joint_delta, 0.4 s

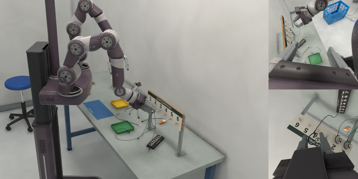R joints 8 21 40 114 -17 -50 131, 510 -204 273, 81 11 -57, -52 57 -63, 40. L joints 2 -10 25 134 76 50 22, 323 32 416, 20 -73 -65, -97 -4 -25, 94. Torso joints 852. Base. Camera 351 -1601 1024, 4 91 -41, 100 -3 3

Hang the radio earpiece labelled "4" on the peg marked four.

R506578525441487459493493 L500500500500499501500500 B500500500
